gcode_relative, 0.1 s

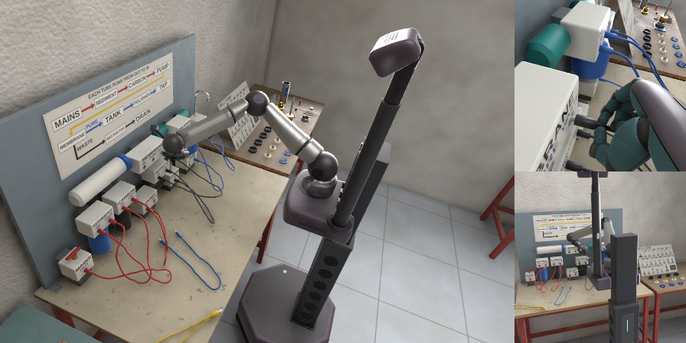R 688 70 275, 45 -4 -89, -9 -100 0, 0, tips 17 38 106, 19 54 108, 6 44 73, -10 40 65, -21 39 59. Base. Camera 44 1063 1161, 19 -76 -62, -93 -35 14

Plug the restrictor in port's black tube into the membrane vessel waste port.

G91 G1 X1.9 Y-0.5 Z0.7
M100 (thumb) 0.3 1.7 -1.9
M100 (index) 0.1 -1.1 -1.8
M100 (middle) 0.1 0.1 -1.5
M100 (ring) 0.0 0.0 -1.6
M100 (little) 0.9 0.5 -1.6
